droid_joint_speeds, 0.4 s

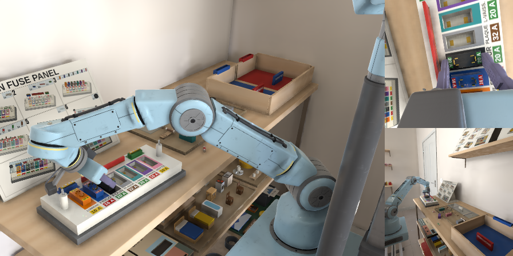R joints -46 51 -4 60 -64 121 97, 524 334 74, -4 -62 -78, -100 5 0, 55. Torso joints 425. Base. Camera -158 892 677, 50 -73 -47, -81 -59 5

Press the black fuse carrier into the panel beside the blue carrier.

[0.02, 0.02, 0.03, 0.08, 0.06, -0.14, 0.12, 0.37, -0.001, 0.000, 0.000, 0.000]
